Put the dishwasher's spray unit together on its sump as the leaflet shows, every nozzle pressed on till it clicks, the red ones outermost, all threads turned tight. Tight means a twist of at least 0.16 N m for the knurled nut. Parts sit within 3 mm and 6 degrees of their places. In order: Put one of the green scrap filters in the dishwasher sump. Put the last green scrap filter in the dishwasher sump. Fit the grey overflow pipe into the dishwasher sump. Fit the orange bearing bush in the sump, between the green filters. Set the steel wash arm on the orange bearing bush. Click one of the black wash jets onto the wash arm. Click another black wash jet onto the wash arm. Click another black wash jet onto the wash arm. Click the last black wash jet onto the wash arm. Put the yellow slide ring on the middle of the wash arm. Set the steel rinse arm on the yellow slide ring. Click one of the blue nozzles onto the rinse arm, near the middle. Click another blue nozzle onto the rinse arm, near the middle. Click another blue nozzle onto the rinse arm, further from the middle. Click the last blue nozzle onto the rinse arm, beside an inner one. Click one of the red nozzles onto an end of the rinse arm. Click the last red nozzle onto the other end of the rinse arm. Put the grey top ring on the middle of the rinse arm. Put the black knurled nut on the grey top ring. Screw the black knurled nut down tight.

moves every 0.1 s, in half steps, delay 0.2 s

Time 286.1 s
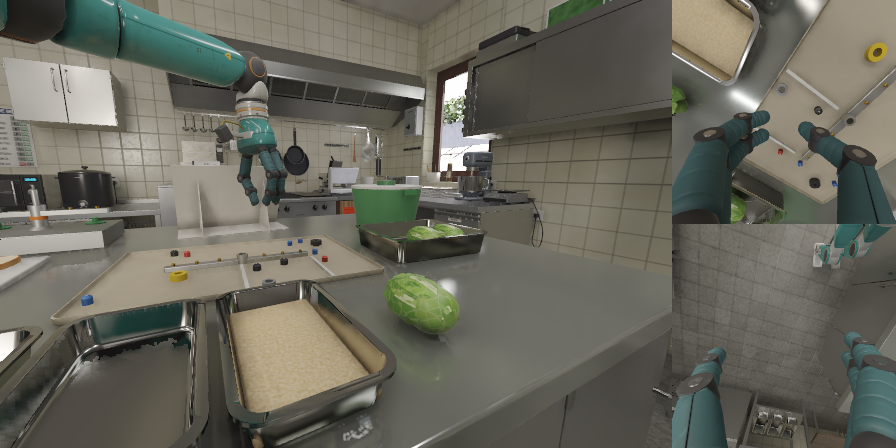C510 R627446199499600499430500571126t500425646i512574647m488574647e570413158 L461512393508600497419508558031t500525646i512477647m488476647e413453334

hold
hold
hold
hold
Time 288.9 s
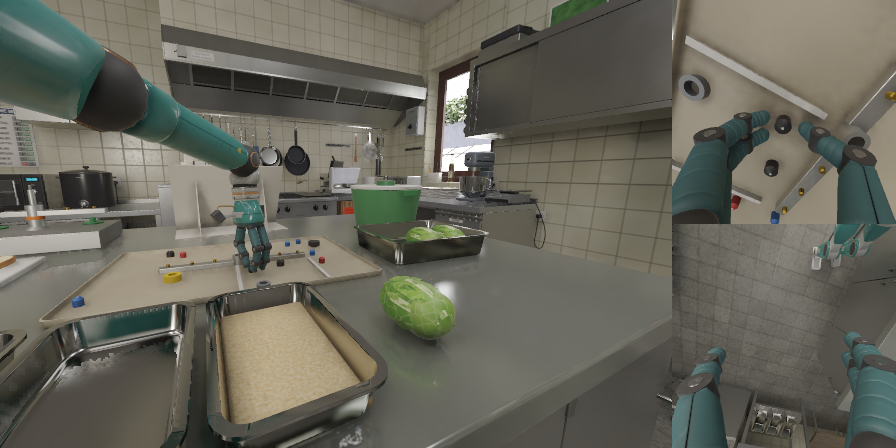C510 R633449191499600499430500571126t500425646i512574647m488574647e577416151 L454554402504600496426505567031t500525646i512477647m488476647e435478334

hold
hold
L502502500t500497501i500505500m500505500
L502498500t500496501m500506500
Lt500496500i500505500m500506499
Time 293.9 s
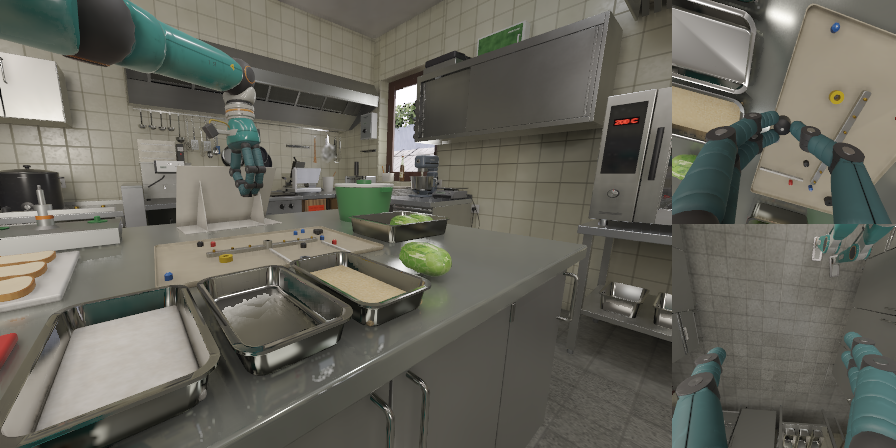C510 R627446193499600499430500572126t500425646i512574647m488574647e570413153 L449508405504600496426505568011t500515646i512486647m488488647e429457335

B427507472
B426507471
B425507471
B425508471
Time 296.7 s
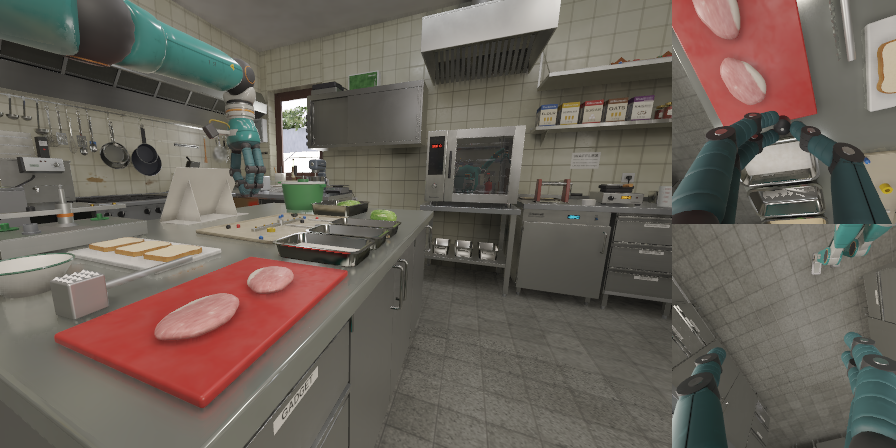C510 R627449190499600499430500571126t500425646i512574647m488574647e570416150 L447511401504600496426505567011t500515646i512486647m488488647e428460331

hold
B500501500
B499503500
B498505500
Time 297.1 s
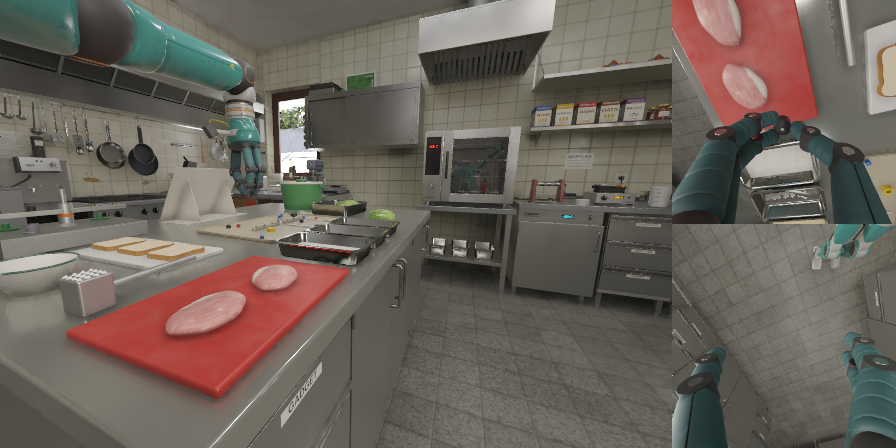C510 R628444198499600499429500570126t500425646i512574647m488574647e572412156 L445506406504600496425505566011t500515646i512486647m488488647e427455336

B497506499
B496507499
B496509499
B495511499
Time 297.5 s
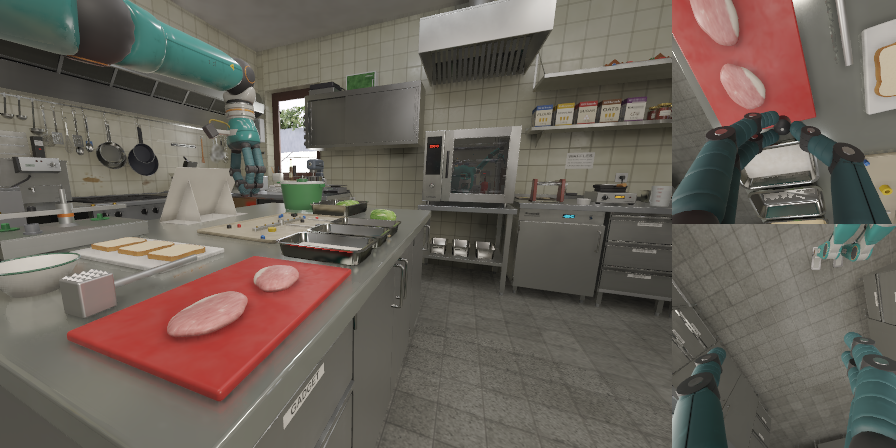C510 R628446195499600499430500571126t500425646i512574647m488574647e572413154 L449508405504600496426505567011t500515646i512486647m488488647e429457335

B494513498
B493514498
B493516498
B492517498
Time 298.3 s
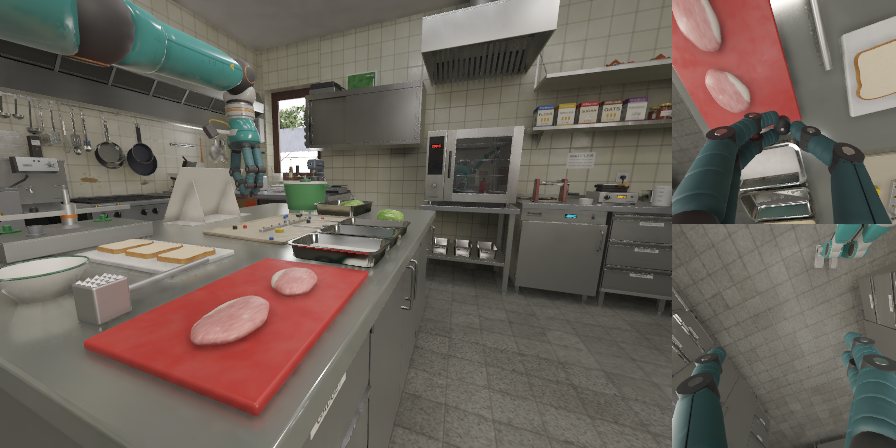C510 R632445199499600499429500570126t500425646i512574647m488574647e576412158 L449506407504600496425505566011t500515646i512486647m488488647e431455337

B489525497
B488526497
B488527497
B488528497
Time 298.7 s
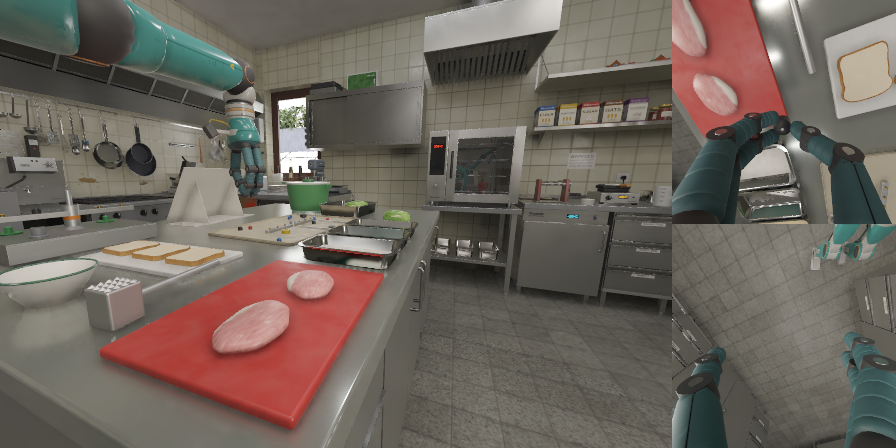C511 R628447196499600499429500571126t500425646i512574647m488574647e572414155 L447508405504600496426505567011t500515646i512486647m488488647e428458335

B487529496
B486530496
B485532496
B485533496
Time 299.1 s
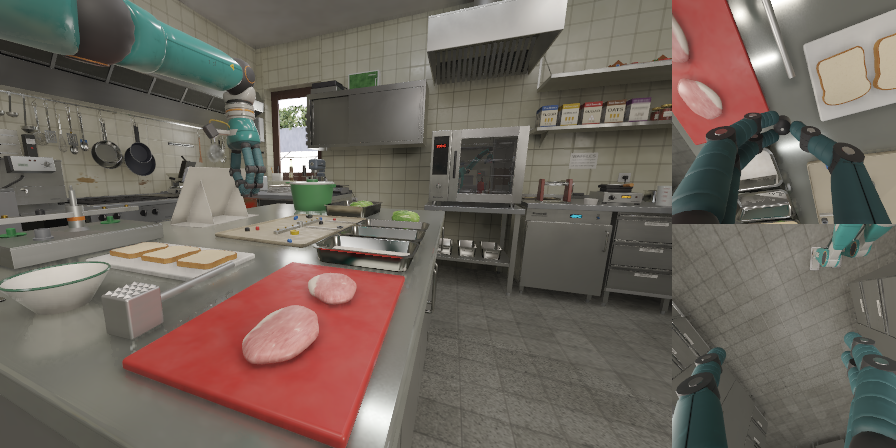C510 R627444195499600499429500571126t500425646i512574647m488574647e571411154 L446506404504600496426505567011t500515646i512486647m488488647e427455334

B485534496
B485534496
B484535495
B483536495
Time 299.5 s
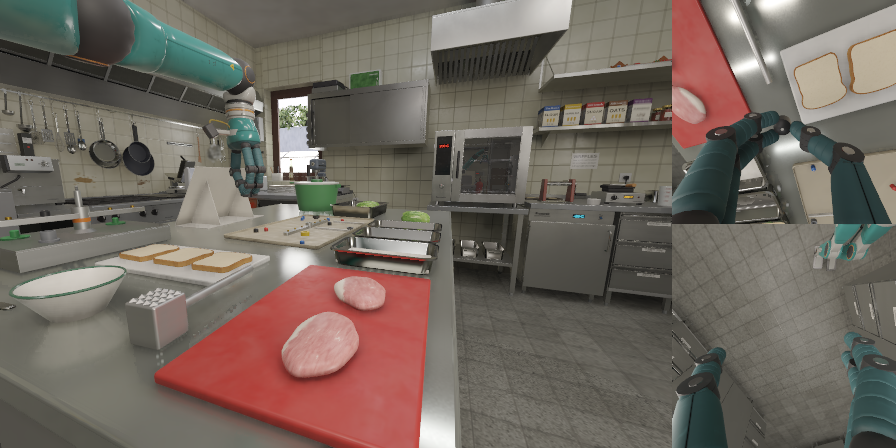C510 R627447196499600499429500571126t500425646i512574647m488574647e571414155 L446509405504600496426505567011t500515646i512486647m488488647e427458335

B483537495
B483538496
B483539495
B483539495
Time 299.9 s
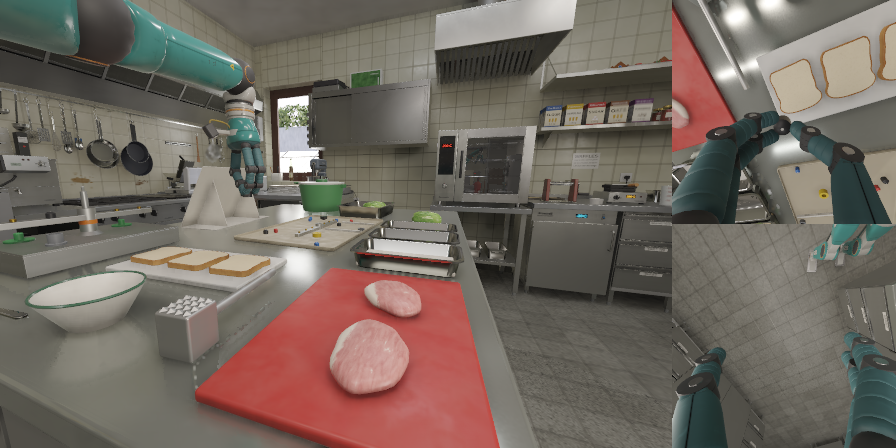C510 R628446197499600499429500571126t500425646i512574647m488574647e572413156 L447508406504600496426505567011t500515646i512486647m488488647e428457336

Lm500504499 B482540495
B482540495
B482541495
B482541495
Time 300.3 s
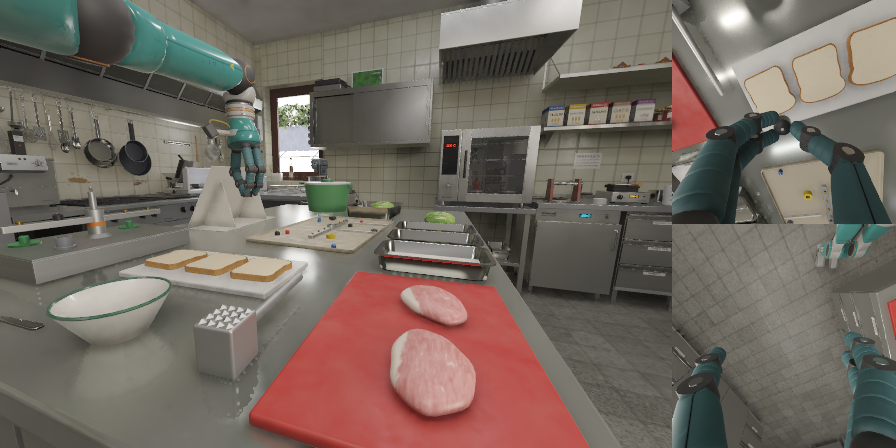C510 R628444198499600499431500572126t500425646i512574647m488574647e571411158 L451506410504600496427505568011t500515646i512486647m488488647e431455340

B481541495
B481541495
B481541495
B482541495
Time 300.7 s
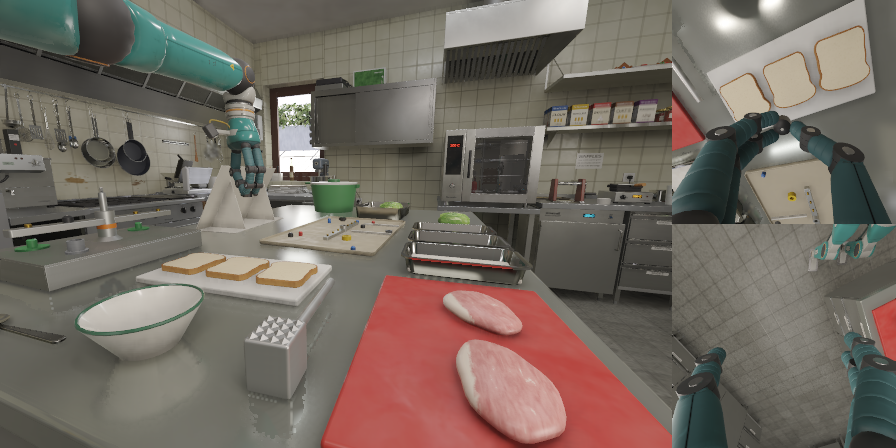C511 R626446194499600499430500572126t500425646i512574647m488574647e569413154 L448508406504600496427505568011t500515646i512486647m488487647e428456336

B482542495
B481542495
B481541494
B482541494
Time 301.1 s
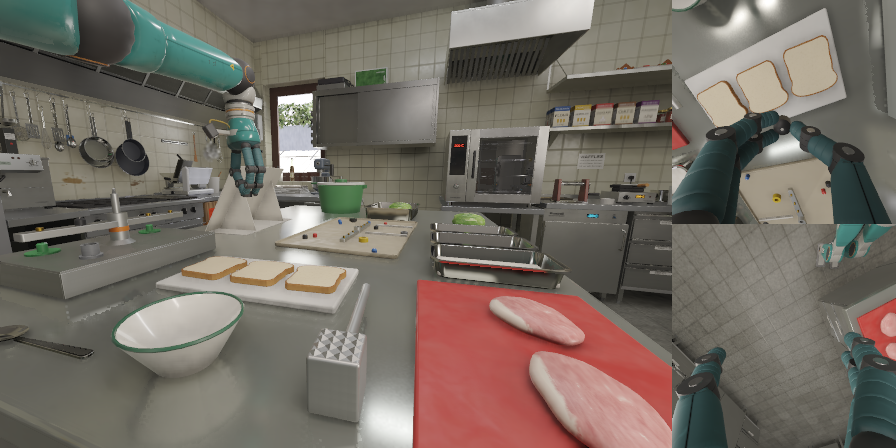C509 R627446194499600499430500571126t500425646i512574647m488574647e571413153 L447508404504600496426505567011t500515646i512486647m488487647e428457334

B482541495
B482540495
B482540495
B482540495
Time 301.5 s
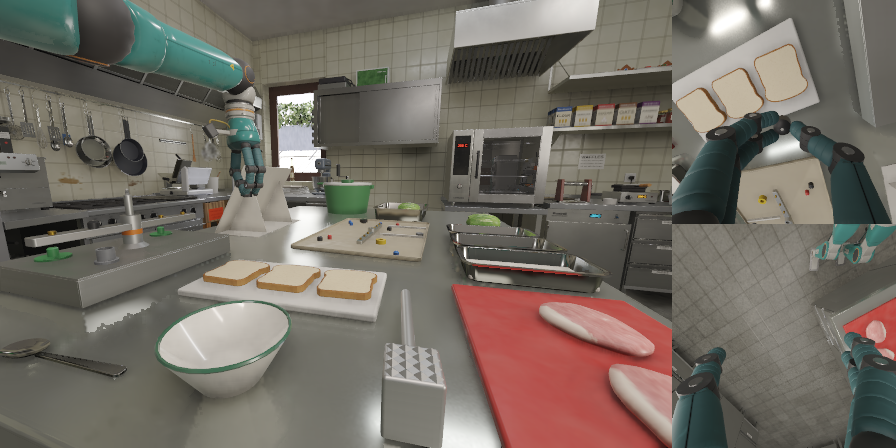C510 R629447196499600499429500571126t500425646i512574647m488574647e572414155 L447508405504600496425505566011t500515646i512486647m488487647e428457334

B482539495
B483538495
B483537496
B483537496
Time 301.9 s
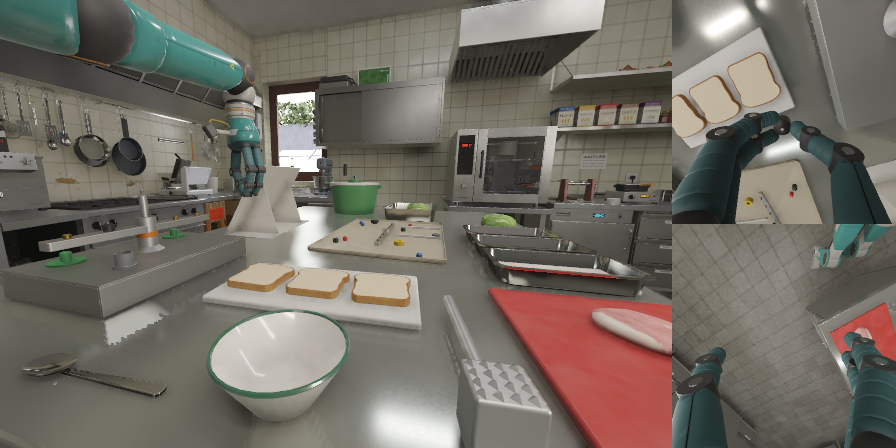C510 R628446196499600499430500571126t500425646i512574647m488574647e571413155 L448508406504600496426505567011t500515646i512486647m488487647e429457336

B484536496
B484536495
B484535495
B485533496
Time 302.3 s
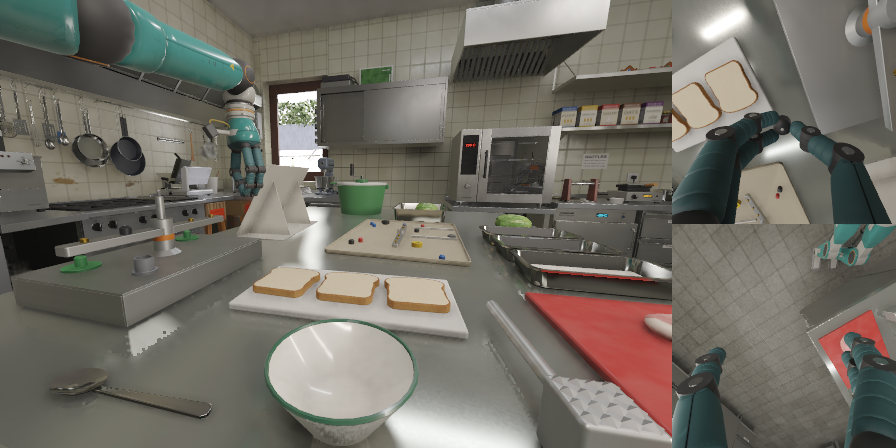C510 R629446196499600499429500570126t500425646i512574647m488574647e571413156 L447507405504600496425505566011t500515646i512486647m488487647e427456335

B486532496
B486531496
B486531496
B487529497
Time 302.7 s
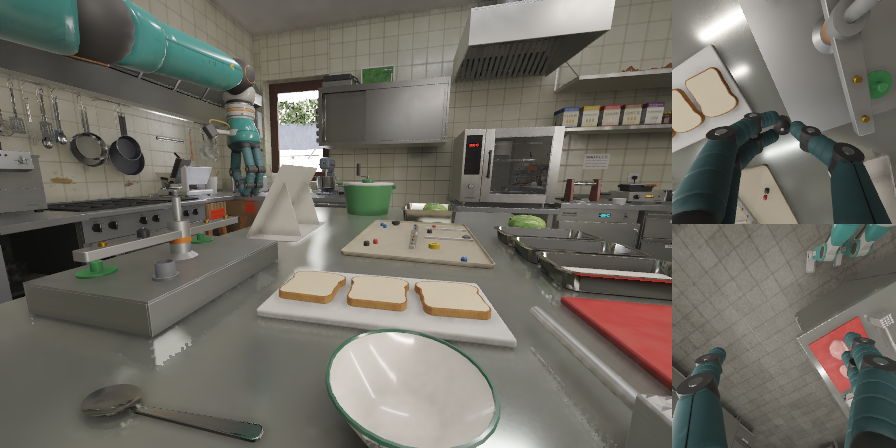C511 R627447195499600499429500571126t500425646i512574647m488574647e571415154 L446509404504600496425505566011t500515646i512486647m488487647e427458333

B487528497
B488527497
B489525496
B489524497
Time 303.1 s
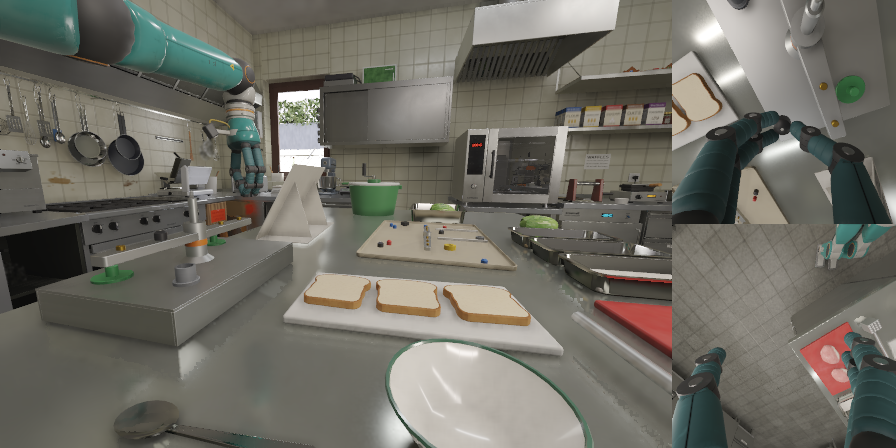C510 R628448200499600499429500571126t500425646i512574647m488574647e572415158 L447510409504600496426505567011t500515646i512486647m488487647e428459339

B490523497
B490521497
B491519497
B492518498
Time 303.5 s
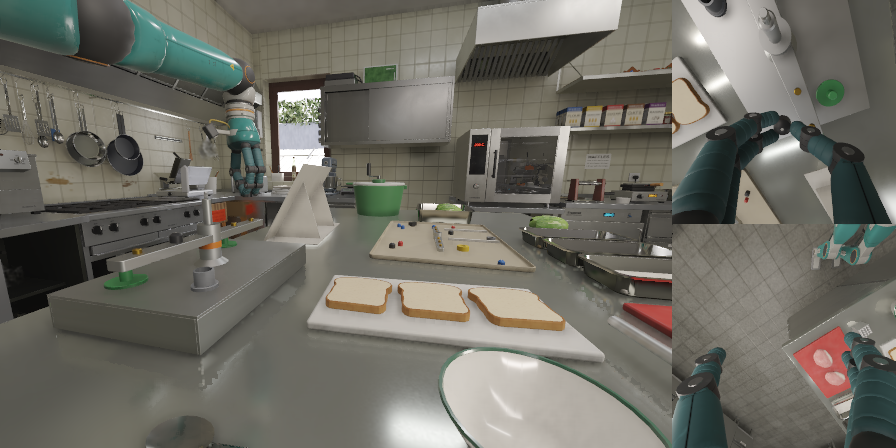C509 R630445189499600499431500572126t500425646i512574647m488574647e573413149 L453507401504600496427505568011t500515646i512486647m488487647e433456332

B493517498
B493516498
B493514498
B494512499
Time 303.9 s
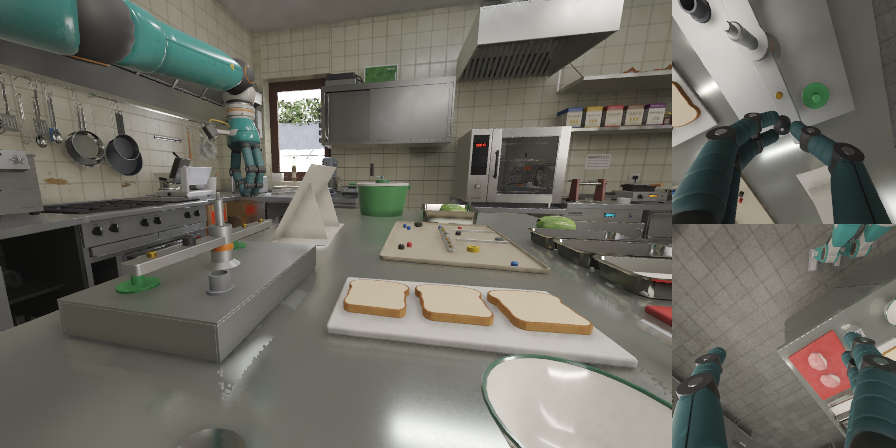C510 R631446194499600499430500571126t500425646i512574647m488574647e575413153 L452507404504600496426505567011t500515646i512486647m488487647e432456334

B495510499
B496508499
B497507499
B498506499
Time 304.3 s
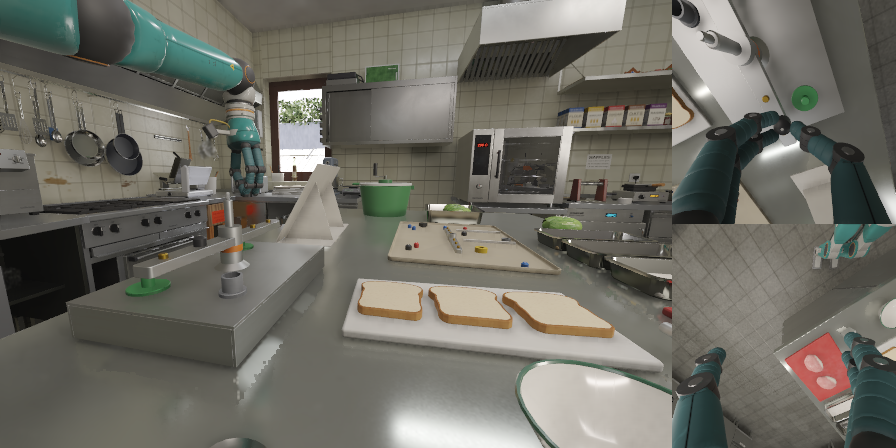C510 R630444195499600499429500570126t500425646i512574647m488574647e574412154 L448506404504600496425505566011t500515646i512486647m488487647e430455334

B499504500
B499502500
hold
hold
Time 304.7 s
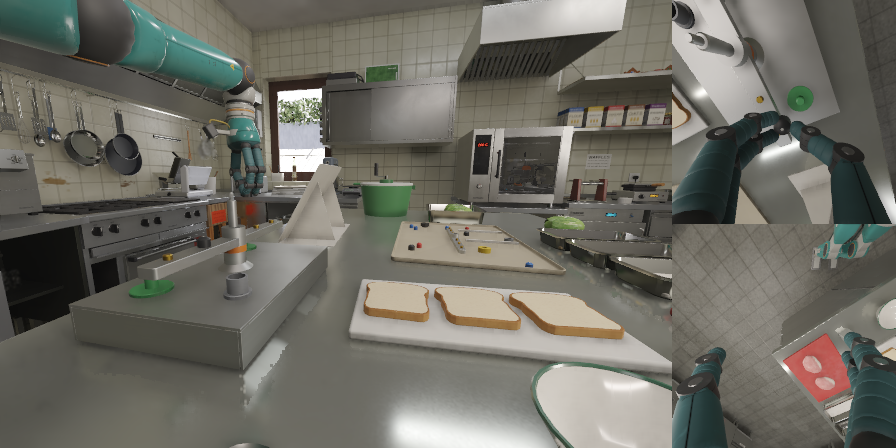C510 R626445193499600499429500571126t500425646i512574647m488574647e570412152 L445507403504600496426505567011t500515646i512486647m488487647e426456332

hold
hold
L504496494502492500500
L508494486504484500500
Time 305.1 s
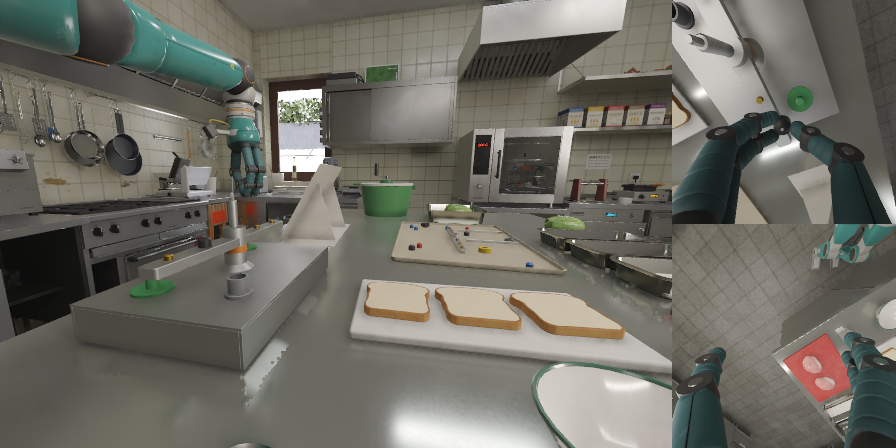C510 R626445193499600499429500571126t500425646i512574647m488574647e570412152 L445507403504600496426505567011t500515646i512486647m488487647e426456332

L510498478504476500500
L512508474506470498500
L514516474506468498500
L514520474506466498500
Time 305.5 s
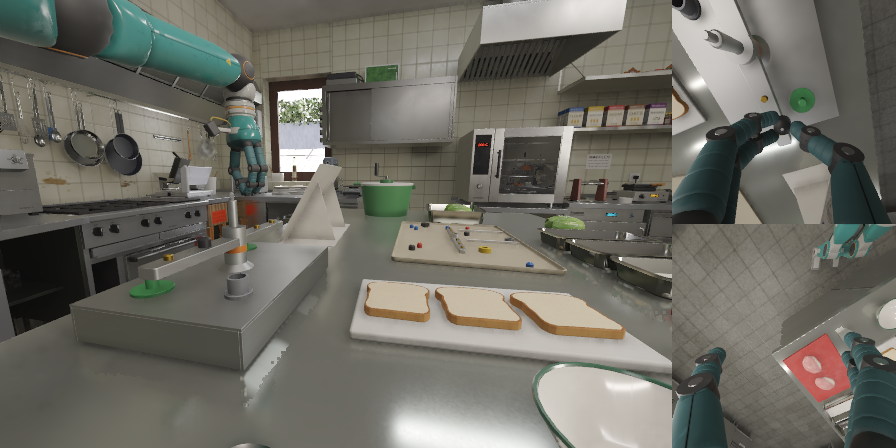C510 R626445193499600499429500571126t500425646i512574647m488574647e570412152 L447506400504600499419504558011t500515646i512486647m488487647e420454330

L512522476504466498500
L510522478504470496500
L508522484504476496500
L504518490502482498500
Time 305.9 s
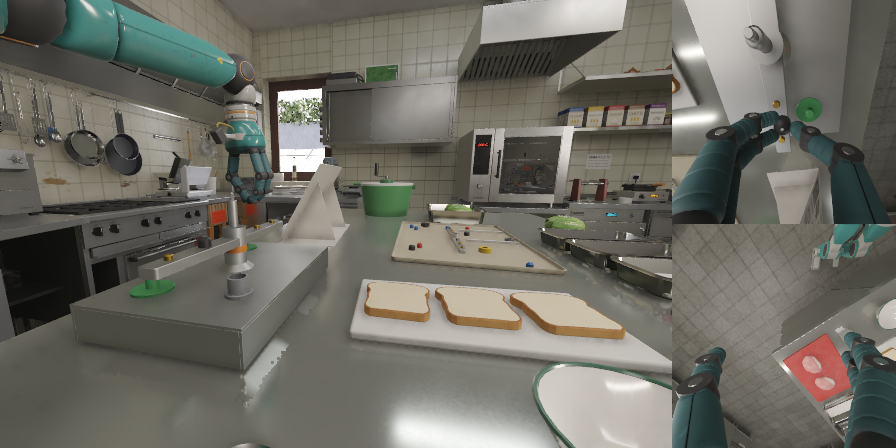C510 R629445194499600499430500571126t500425646i512574647m488574647e572412153 L454511396505600505407503537011t500515646i512486647m488487647e415453328

L502510496502490498500
L502504500
L500500500500500500500
hold
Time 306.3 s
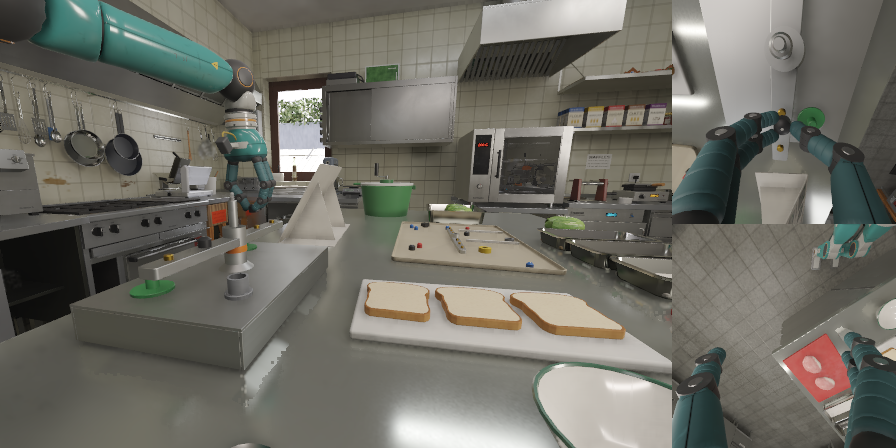C510 R629445194499600499430500571126t500425646i512574647m488574647e573412153 L455514393506600507403504525011t500515646i512486647m488487647e411453327

L500502500502500500500
L502522498514500498500
L502538494526502494500
L502534492520502494500
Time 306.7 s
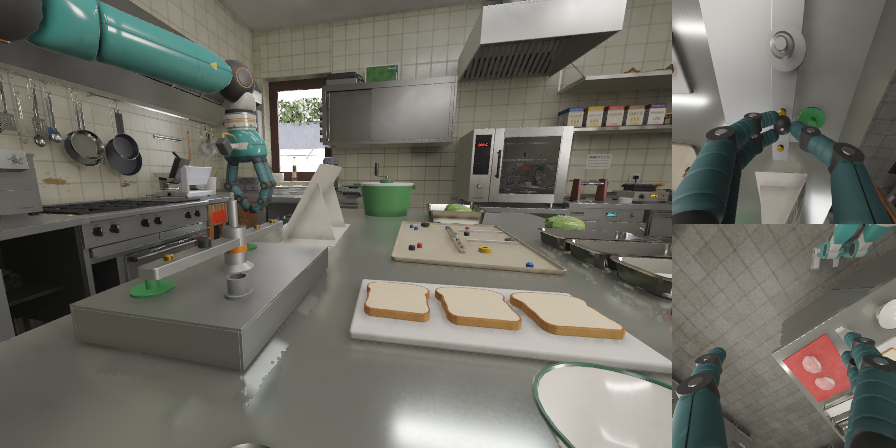C510 R629445194499600499430500571126t500425646i512574647m488574647e572412153 L455515394506599510403504524011t500515646i512486647m488487647e411453326

L500520496
L502512500
L502508500
L500504500
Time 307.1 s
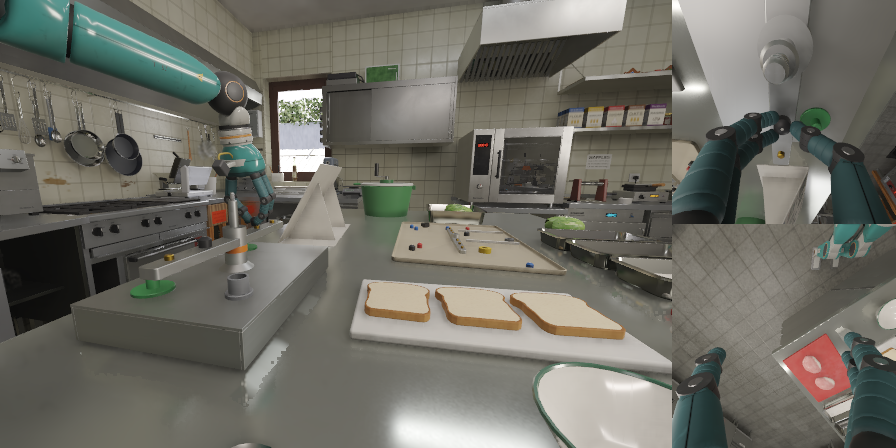C510 R629445194499600499430500571126t500425646i512574647m488574647e573412153 L456522393509597521403504525011t500515646i512486647m488487647e405453323

L500504502
L500504504
L502504506
L502502506
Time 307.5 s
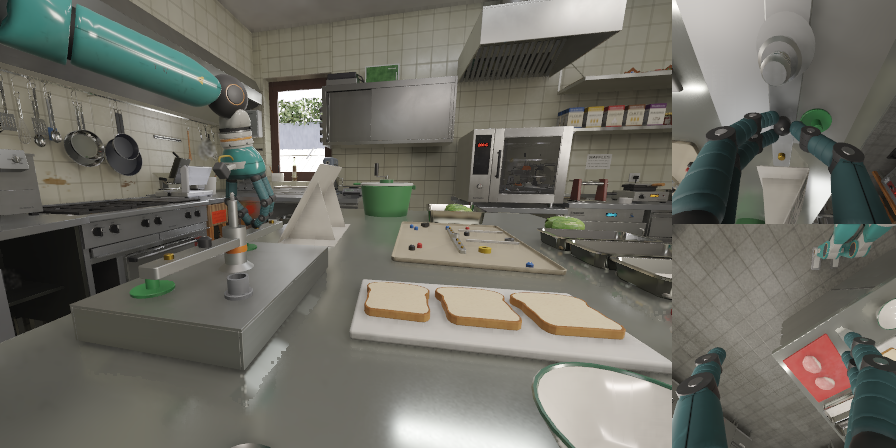C510 R629445193499600499430500571126t500425646i512574647m488574647e572412153 L456523393509597521403504525011t500515646i512486647m488487647e405453323

L502502506498500502500
L502504508488500504500
L502504508476500506500
L502506508470500508500
